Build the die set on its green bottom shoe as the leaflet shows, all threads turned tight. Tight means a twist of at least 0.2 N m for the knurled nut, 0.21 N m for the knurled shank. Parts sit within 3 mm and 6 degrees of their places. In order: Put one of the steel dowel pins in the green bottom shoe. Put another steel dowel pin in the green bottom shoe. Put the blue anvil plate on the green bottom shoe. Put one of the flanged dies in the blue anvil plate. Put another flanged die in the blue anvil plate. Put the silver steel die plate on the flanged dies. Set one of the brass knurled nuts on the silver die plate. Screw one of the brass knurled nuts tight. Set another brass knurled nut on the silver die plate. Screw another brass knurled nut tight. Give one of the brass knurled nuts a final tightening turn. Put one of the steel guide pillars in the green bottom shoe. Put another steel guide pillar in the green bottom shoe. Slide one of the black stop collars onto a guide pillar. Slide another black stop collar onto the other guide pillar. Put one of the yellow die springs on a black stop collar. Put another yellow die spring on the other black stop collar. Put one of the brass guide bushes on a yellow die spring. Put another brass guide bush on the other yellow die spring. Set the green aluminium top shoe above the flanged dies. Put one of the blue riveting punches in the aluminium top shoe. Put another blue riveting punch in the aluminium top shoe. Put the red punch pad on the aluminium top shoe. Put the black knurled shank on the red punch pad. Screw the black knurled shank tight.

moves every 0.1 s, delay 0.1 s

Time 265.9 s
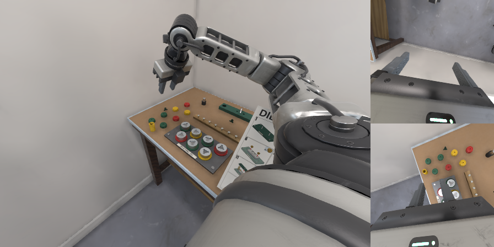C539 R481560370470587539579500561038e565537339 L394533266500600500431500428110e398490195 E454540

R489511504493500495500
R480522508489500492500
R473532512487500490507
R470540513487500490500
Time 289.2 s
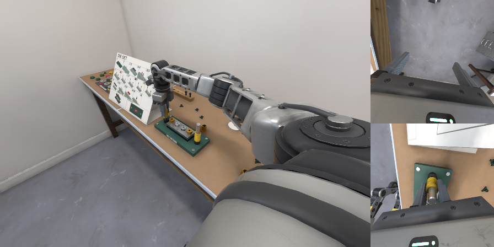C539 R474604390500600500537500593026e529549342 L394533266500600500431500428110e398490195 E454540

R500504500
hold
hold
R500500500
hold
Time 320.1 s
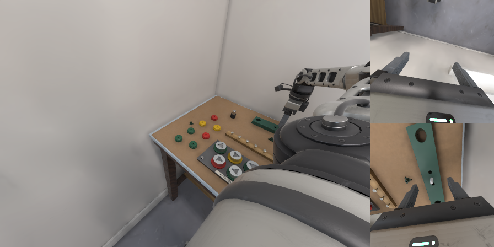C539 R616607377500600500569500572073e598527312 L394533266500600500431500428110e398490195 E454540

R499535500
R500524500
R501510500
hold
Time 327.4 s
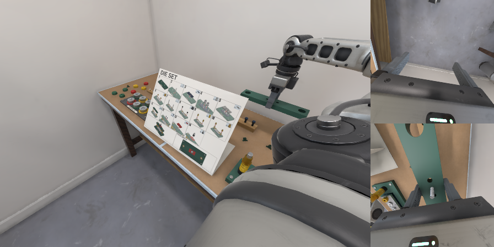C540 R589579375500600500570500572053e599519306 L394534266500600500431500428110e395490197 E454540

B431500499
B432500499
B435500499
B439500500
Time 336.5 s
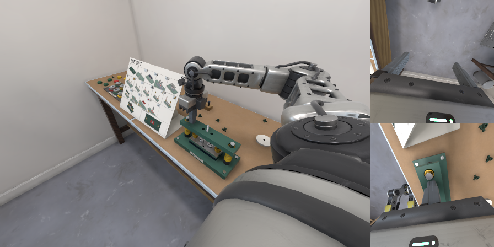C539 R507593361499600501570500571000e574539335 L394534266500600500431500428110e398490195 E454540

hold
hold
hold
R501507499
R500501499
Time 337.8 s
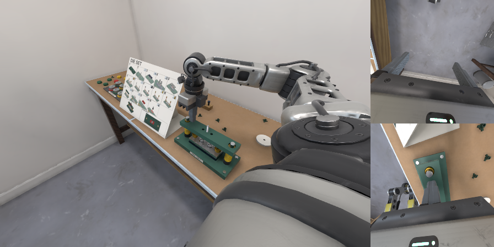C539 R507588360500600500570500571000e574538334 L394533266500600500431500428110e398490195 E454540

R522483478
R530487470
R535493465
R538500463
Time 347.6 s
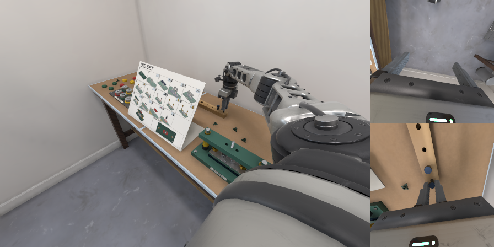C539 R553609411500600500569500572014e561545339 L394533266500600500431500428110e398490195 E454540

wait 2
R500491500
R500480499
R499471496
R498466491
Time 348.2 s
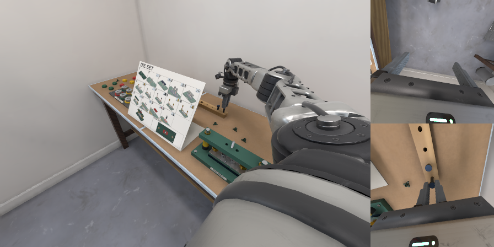C539 R553604410500600500569500572014e563543339 L394533266500600500431500428110e398490195 E454540

R496464480
R493466468
R491471458
R490476454
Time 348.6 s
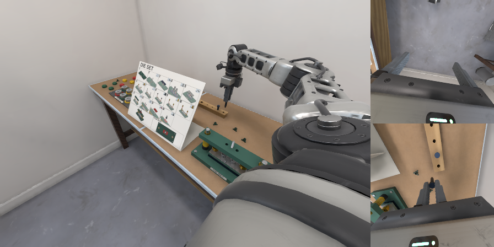C539 R551589400500600501569499572014e575537334 L394533266500600500431500428110e398490195 E454540

R489481452
R489485451
R489488450e524488476
R488490449
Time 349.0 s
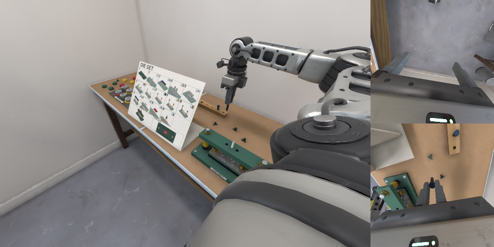C539 R547581379500600501569499572014e589529323 L394534266500600500431500428110e398490195 E454540

R488493449
R488495449
R488497449
R488499449
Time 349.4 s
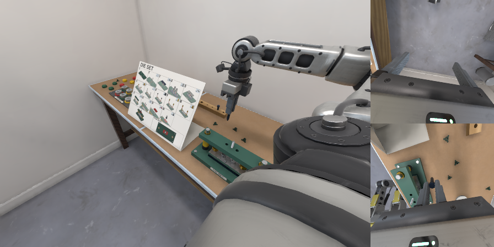C539 R542578358500600501569499572014e597525313 L394533266500600500431500428110e398490195 E454540

R488501450
R489503454
R491504463e505500490
R494504474
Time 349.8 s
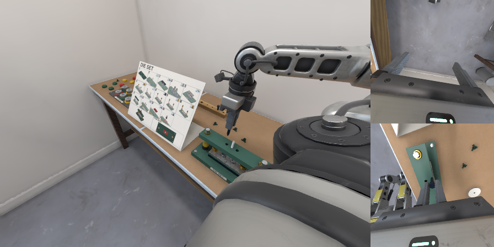C539 R537579337500600500569500572014e601521305 L394533266500600500431500428110e398490195 E454540

R497502487
hold
R499500500
hold
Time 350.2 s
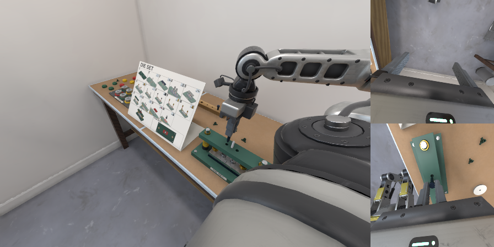C539 R536579332500600500570500572014e602521303 L394533266500600500431500428110e398490195 E454540

hold
R500503500
R500506500
R500507500
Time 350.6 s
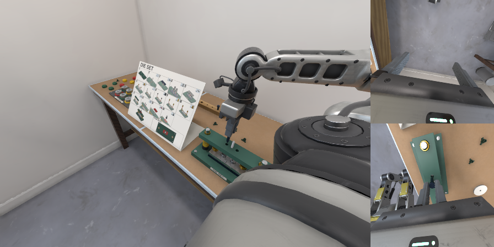C539 R536580332500600500569500572014e602521303 L394533266500600500431500428110e398490195 E454540

R500507501
R500509500
R500511500
R500514500
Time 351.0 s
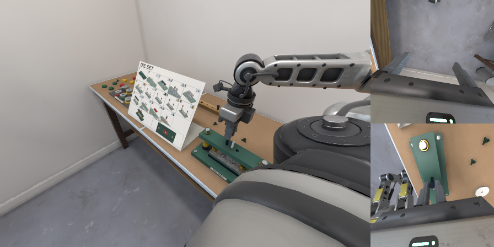C539 R536584332500600500569500572014e602521304 L394533266500600500431500428110e398490195 E454540

R500517500
R500516500
R500512500
R500509500
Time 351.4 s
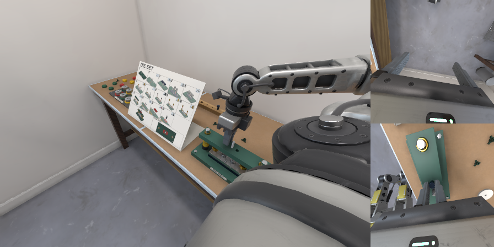C539 R536591332500600500570500572014e601521305 L394533266500600500431500428110e398490195 E454540

R500507500
R500504500
hold
hold
R500501500500500500510
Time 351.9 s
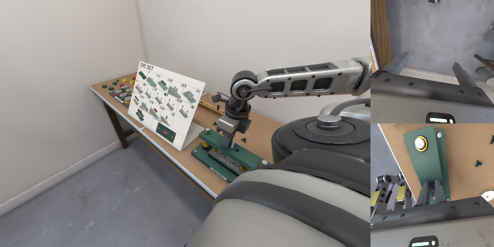C539 R536593332500600500570500572014e601521306 L394533266500600500431500428110e398490195 E454540

hold
hold
hold
R500493500
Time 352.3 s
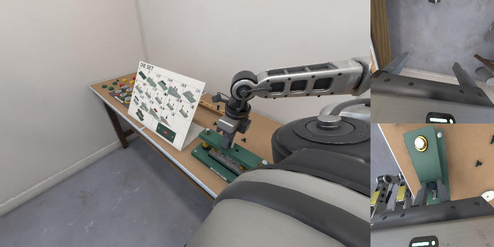C539 R536593332500600500570500572024e601521305 L394533266500600500431500428110e398490195 E454540

R500480500
R500472500
R500470500
R500478500e502504498
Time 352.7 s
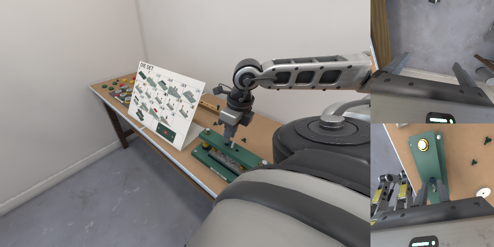C539 R536583332500600500570500572024e602520303 L394533266500600500431500428110e398490195 E454540

R500490500
hold
hold
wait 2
B504500500
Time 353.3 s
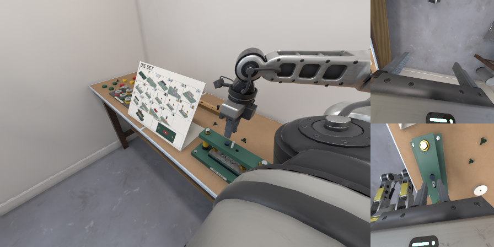C539 R536580332500600500570500572024e602521303 L394534266500600500431500428110e398490195 E454540

B515500500
B527500501
B531500501
B522500501
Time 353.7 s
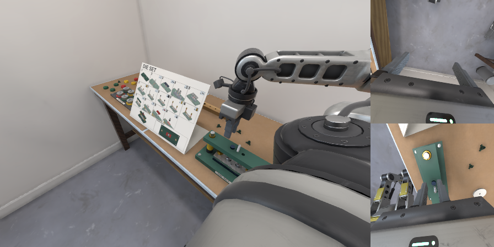C539 R536580332500600500570500572024e604521302 L394534266500600500431500428110e399490194 E454540

hold
hold
hold
hold
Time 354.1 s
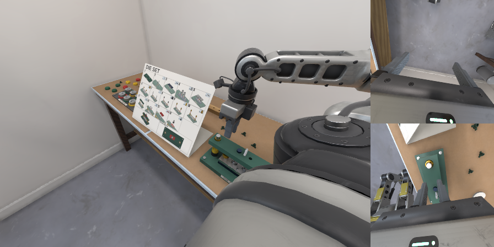C539 R536580332500600500570500572024e602522304 L393534266500600500431500428110e397490195 E454540

hold
hold
R508500507
R516501517
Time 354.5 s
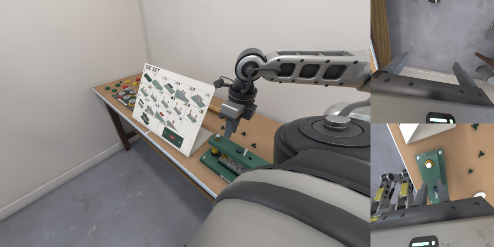C539 R537580333500600500569500572024e603521303 L394534266500600500431500428110e398490195 E454540

R523504527
R527506536500500500509
R527507542
R525509543e496505510
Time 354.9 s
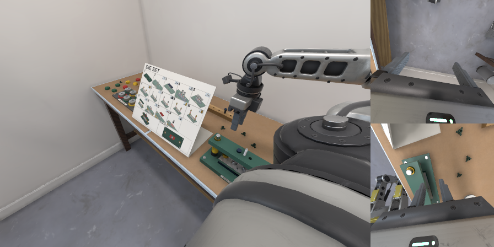C539 R547582345500600500570501572033e603520301 L394534266500600500431500428110e398490195 E454540

R521511545e493509517
R518513547
R515514548
R511515548
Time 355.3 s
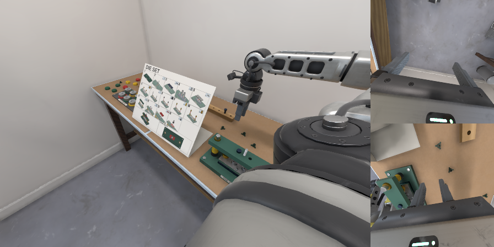C539 R556587365499600499570501572033e600523307 L394534266500600500431500428110e398490195 E454540

R507517548
R504518548
R501519549
R497519549
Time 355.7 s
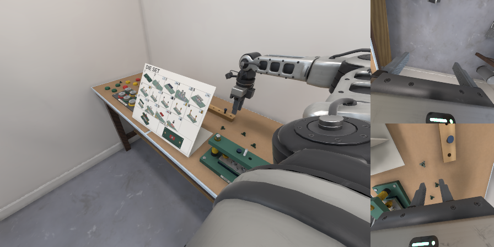C539 R559595385500600499570501572033e592528320 L394534266500600500431500428110e398490195 E454540

R493520547
R491519543
R491516534
R491511524
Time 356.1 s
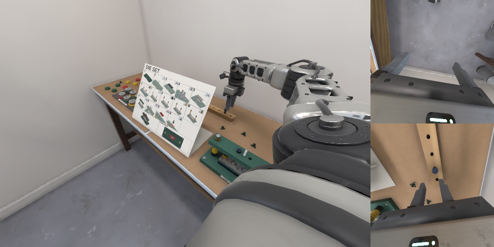C539 R557603404500600499570501572033e575538334 L394534266500600500431500428110e398490195 E454540

R494506513
hold
hold
hold
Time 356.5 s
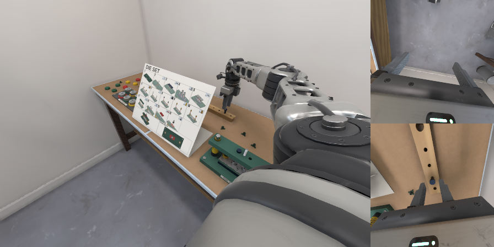C539 R555605409500600500570500572033e565541338 L394534266500600500431500428110e398490195 E454540

hold
hold
R500507500500501500500
R501512500
R500511500
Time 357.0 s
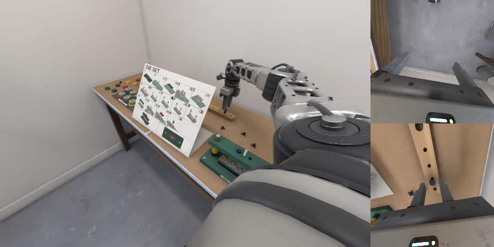C539 R555608409500600500570500571033e565542338 L394534266500600500431500428110e398490195 E454540

R500506500
R500503500
hold
hold
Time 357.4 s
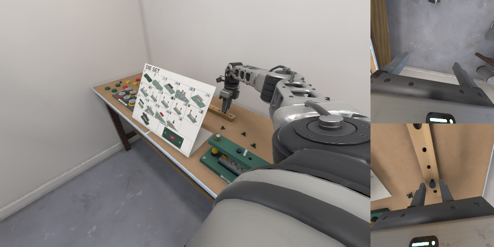C539 R555610409500600500570500571033e565543339 L394534266500600500431500428110e398490195 E454540

R500500500500500500467
hold
hold
hold
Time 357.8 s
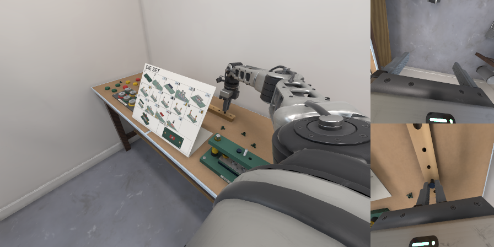C539 R555610409500600500570500571014e565543339 L394534266500600500431500428110e398490195 E454540

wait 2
R500490500
R499479499
R495472494
R488472487
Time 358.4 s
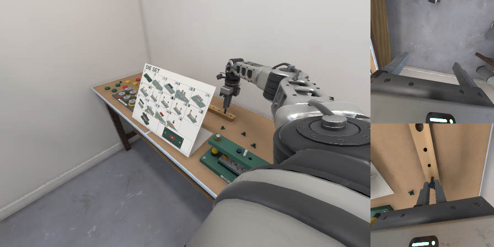C539 R554602408500600500570500571014e568540337 L394534266500600500431500428110e398490195 E454540

R479473478
R471475471
R473481472
R480487479
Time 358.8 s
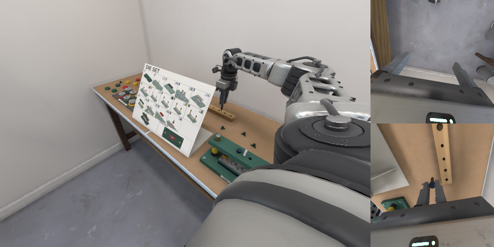C539 R545593399500600501570499571014e575536334 L394534266500600500431500428110e398490195 E454540

R490494489
hold
hold
hold
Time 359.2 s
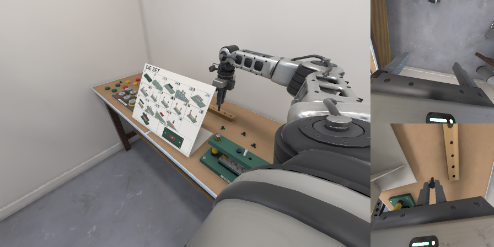C539 R541590395500600500570500571014e578535332 L394534266500600500431500428110e398490195 E454540

R499500500
hold
B497500500
B489500500
B478500500
B466500500
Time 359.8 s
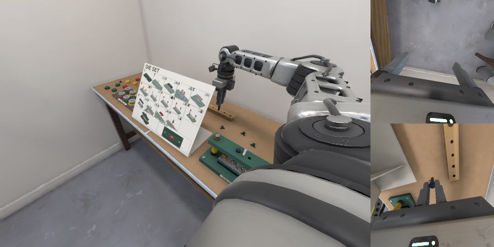C540 R541590394500600500570500571014e578535332 L394534266500600500431500428110e398490195 E454540

B456500501
B448500501
B441500501
B436500501
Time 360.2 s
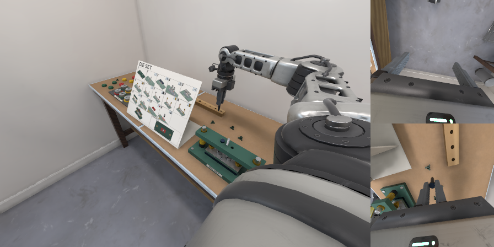C540 R541590395500600500570500571014e580535330 L394534266500600500431500428110e400490192 E454540

B434500501
B434500501
R500500500 B436500500
B440500500
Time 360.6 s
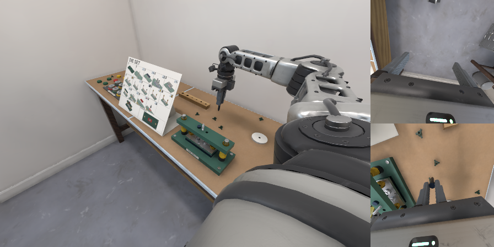C539 R541590395500600500570500571014e580535330 L394534266500600500431500428110e400490193 E454540

B446500501
B453500501
B463500500
B473500500
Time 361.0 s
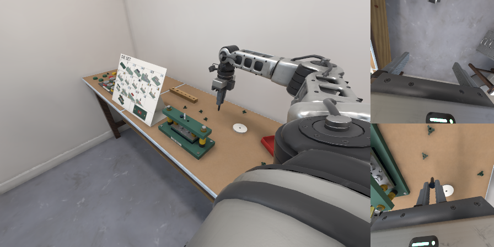C539 R541590395500600500570500571014e577535332 L393534266500600500431500428110e397490195 E454540

B485500500
hold
hold
R491495497 B500500500
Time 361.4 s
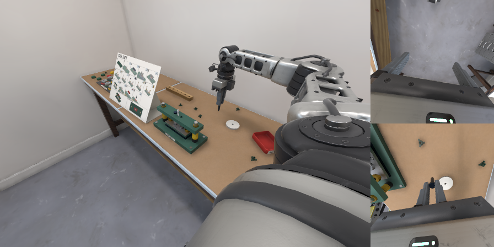C539 R541590395500600500570500571014e577535333 L393534266500600500431500428110e397490195 E454540

R482489491
R471484485
R462482482
R457483481
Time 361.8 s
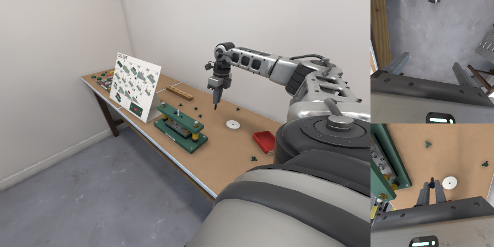C539 R534586391500600500570500571014e577535333 L393534266500600500431500428110e398490195 E454540

R456485479
R455489478
R455493479
R455497479
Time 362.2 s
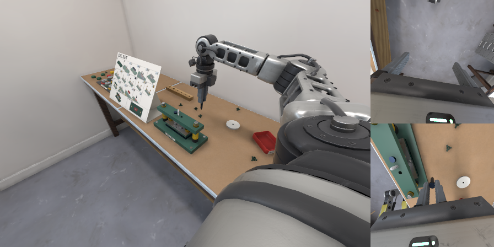C539 R513580381500600500570500571014e568537338 L394534266500600500431500428110e398490195 E454540

R458500480
R467502484
R477503489
R488502494
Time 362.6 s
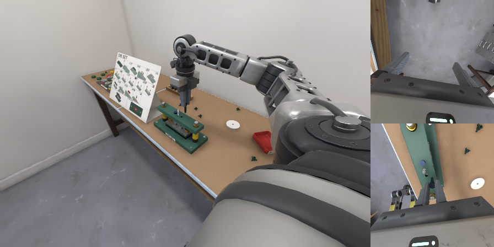C539 R498579374500600500570500571014e560538341 L394534266500600500431500428110e398490195 E454540

hold
hold
hold
R500504500500501500500
R500507500
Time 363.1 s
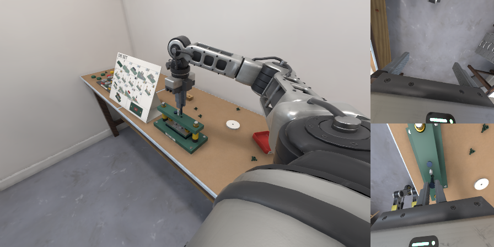C539 R495580372500600500570500571014e558539341 L394534266500600500431500428110e398490195 E454540

R500508500
R501507500
R501508500
R500510500
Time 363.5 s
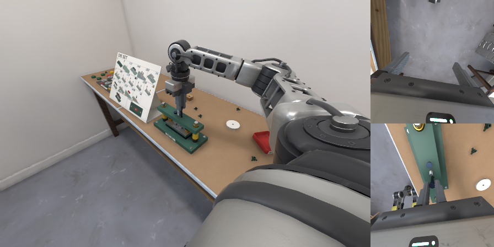C539 R495583372500600500571500571014e559540341 L394534266500600500431500428110e398490195 E454540

R500514500
R500518500
R500516500
R500512500
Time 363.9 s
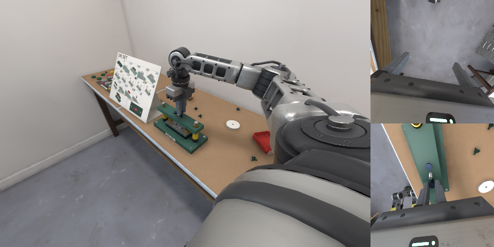C539 R495589372500600500571500571014e559541341 L394534266500600500431500428110e398490195 E454540

R500509500
R500508500
hold
hold
